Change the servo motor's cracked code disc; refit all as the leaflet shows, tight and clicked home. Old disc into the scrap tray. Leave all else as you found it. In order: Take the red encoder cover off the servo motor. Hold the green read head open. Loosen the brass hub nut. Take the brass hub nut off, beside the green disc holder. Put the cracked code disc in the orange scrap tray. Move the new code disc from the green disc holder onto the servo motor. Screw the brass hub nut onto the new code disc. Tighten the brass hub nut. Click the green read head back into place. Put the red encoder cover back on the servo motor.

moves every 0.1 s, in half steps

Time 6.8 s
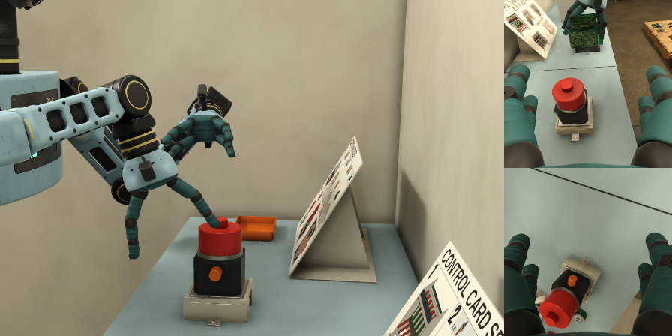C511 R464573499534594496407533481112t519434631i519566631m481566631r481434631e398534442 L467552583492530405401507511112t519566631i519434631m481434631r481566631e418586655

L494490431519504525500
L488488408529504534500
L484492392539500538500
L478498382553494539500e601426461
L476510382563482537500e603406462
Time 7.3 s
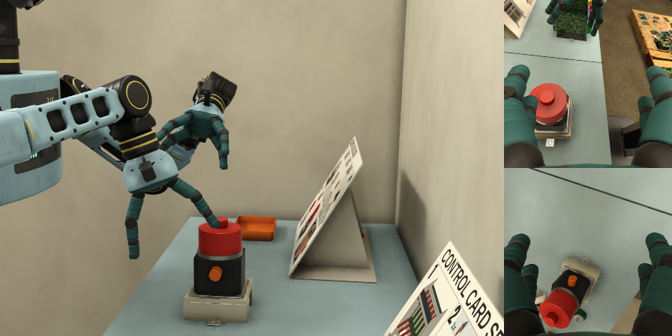C511 R464573499534594496407533481112t519434631i519566631m481566631r481434631e398534442 L465551563481549415403480510112t519566631i519434631m481434631r481566631e433578650

L478524392572470533500e599388466
L487538410577454525500e590376466
L503550434578440516500e577366466
L523554460573430505500e561362475
L542554487567424494500e546364479
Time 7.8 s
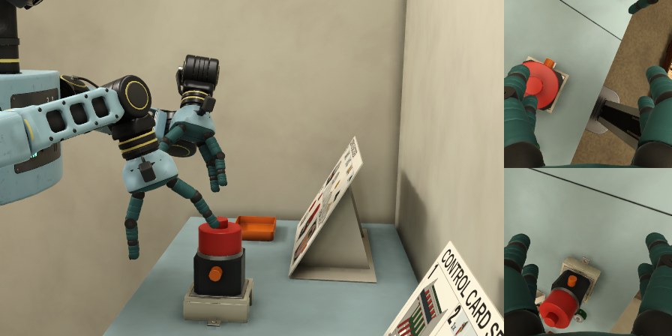C511 R464574499534594496407533481112t519434631i519566631m481566631r481434631e398534442 L465561548495584446411472464112t519566631i519434631m481434631r481566631e450554643

L556546510557422486500e531370485
L563536526546426479500e519388484
L561522533534434477500e509406490
L552512533524450479500e503428492
L537504526514466486500e500452496
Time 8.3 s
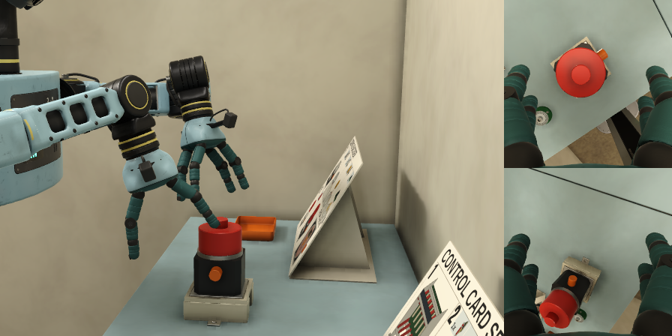C511 R464573499534594496407533481112t519434631i519566631m481566631r481434631e398534442 L478567553524594476436497423112t519566631i519434631m481434631r481566631e455532641

hold
hold
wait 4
L497498503
L495498504
hold
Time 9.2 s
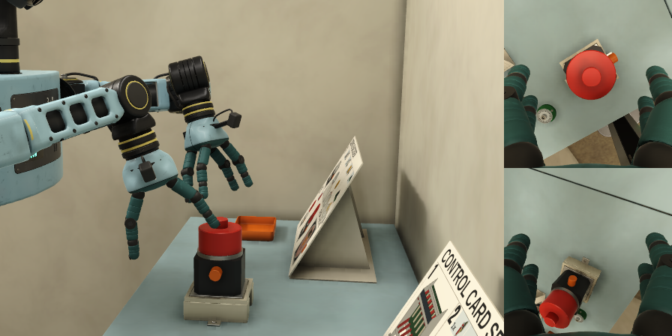C511 R464573499534594496407533481112t519434631i519566631m481566631r481434631e398534442 L479567554527594479440500420112t519566631i519434631m481434631r481566631e454529641

hold
hold
hold
Rt500512500i500488500m500488500r500512500 L498522496503500501500t500495500i500505500m500505500r500495500
L500548494503500503500
Rt500511500i500489500m500489500r500511500 L498580490503502503500t500495500i500505500m500505500r500495500
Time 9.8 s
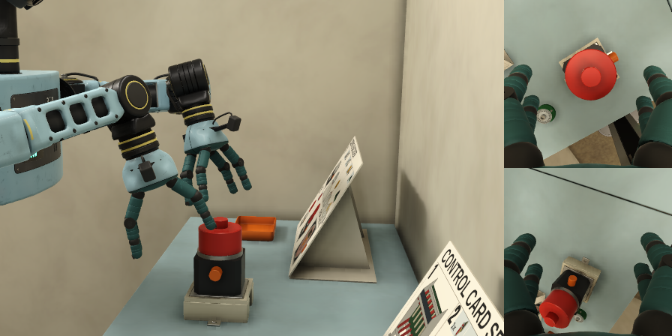C511 R464573499534594496407533481099t519443632i519558632m481558632r481442632e398534442 L479570554527594480440500420109t519562631i519437631m481437631r481563631e455530640

Rt500510499i500490499m500490499r500510499 L499600492503502503500t500496501i500506502m500506502r500494502
Rt500511500i500490500m500490500r500510500 L498598494t500487503i500521504m500521504r500479504
Rt500511500i500489500m500489500r500511500 L497580499t500496501i500507502m500507502r500493502
Rt500512500i500489500m500489500r500511500 L498550501t500491502i500515502m500515502r500485502
Rt500512500i500489500m500489500r500511500 L496524502500500500500t500507498i500490497m500490497r500510497
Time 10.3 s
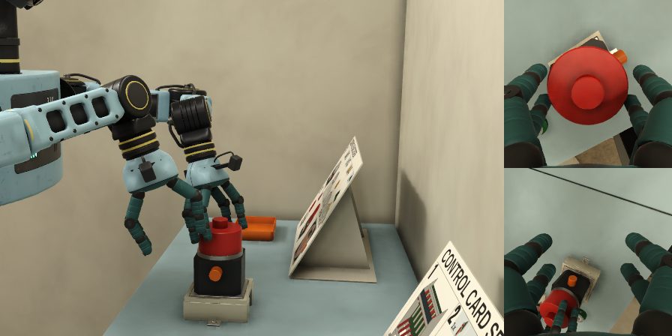C511 R464573499534594496407533481069t519458631i519544631m481544631r481456631e398534442 L479587553525595481439501421087t519553633i519451634m481451634r481549634e455538639

Rt500511500i500489500m500489500r500511500
Rt500512500i500489500m500489500r500511500 Li500488497m500488497r500512497
Rt500512500i500488500m500488500r500512500
Rt500512500i500488500m500488500r500512500
Rt500506500i500487500m500487500r500513500
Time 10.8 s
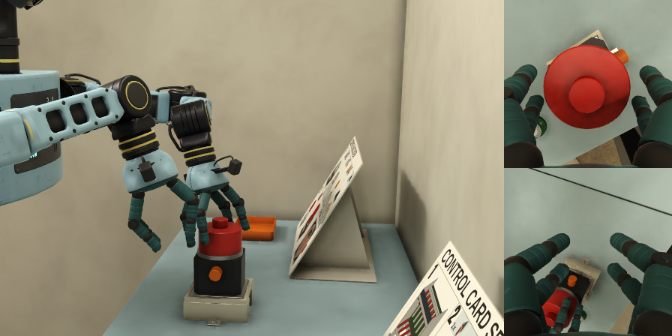C511 R464573499534594496407533481035t519476631i519528632m481528632r481472632e398534442 L479588553525595482439501421103t519560631i519441631m481441631r481559631e455538639

Rt500506500i500494500m500494500r500506500
Ri500494500m500494500r500506500 Lt500498500i500501500m500502500r500499500
Rt500506499i500492498m500492498r500508498 Lt500489500i500511500m500511500r500489500
Rt500501500i500498500m500498500r500502500
Ri500498500m500498500r500502500 Lt500489500i500511500m500511500r500489500
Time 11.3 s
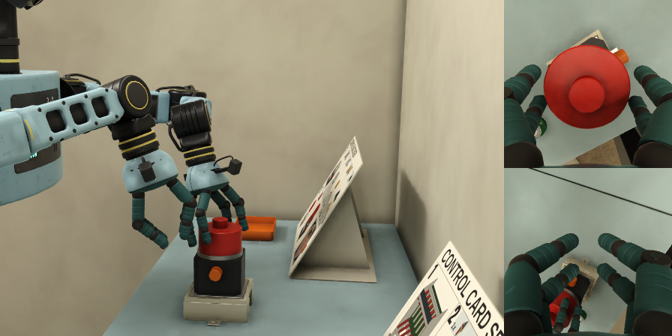C511 R464573499534594496407533481018t519483631i519518631m481518631r481482631e398534442 L479588553525595482439501421093t519554632i519445632m481445632r481555632e455538639

Lt500489500i500510500m500511500r500490500
Lt500489500i500511500m500511500r500489500
Lt500489500i500511500m500511500r500489500
Lt500499500i500503500m500502500r500498500
Lt500482498i500528497m500527497r500475497
Lt500467492i500550486m500549485r500454486
Lt500458487i500560475m500559474r500443475
